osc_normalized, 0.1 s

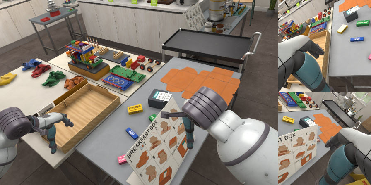R 729 -228 385, 0 0 -100, 100 0 0, 119, tips 21 -14 152, 30 130 154, 6 130 155. L 688 325 299, 0 0 -100, -100 0 0, 119, tips 22 14 152, 30 -130 154, 6 -130 154. Base. Camera 256 -198 959, 73 23 -64, 21 -97 -11

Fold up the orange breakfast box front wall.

[0.000, 0.000, 0.000, 0.000, 0.000, 0.000, -1.00, 0.000, 0.000, 0.000, 0.000, 0.000, 0.000, 0.000, 0.000, 0.000, 0.000, 0.000, 0.000, 0.000, 0.000, 0.000, -1.00, 0.000, 0.000, 0.000, 0.000, 0.000, 0.000, 0.000, 0.000, 0.000, -0.004, -0.098, 0.025]
